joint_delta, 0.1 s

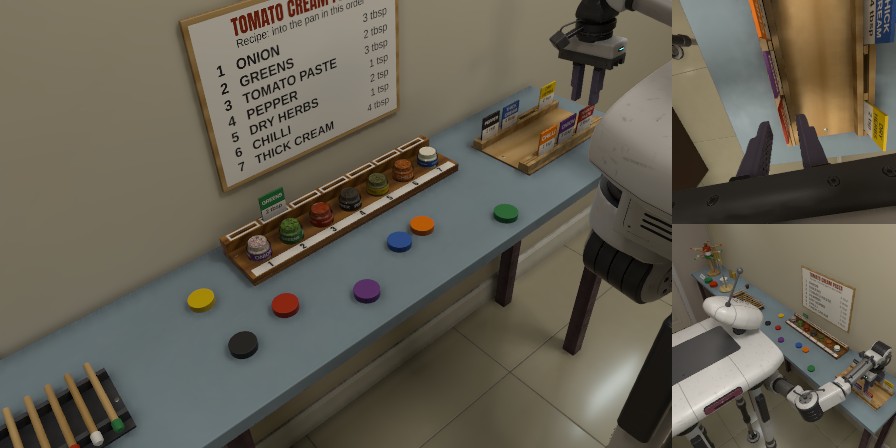R joints 97 108 -78 93 109 -105 89, 567 -377 816, -7 1 -100, 100 1 -7, 27. Torso joints 365. Base. Camera 16 618 1379, 65 -43 -63, -61 -79 -8

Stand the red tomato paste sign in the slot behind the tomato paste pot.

R503495494496489505490500 B500500500
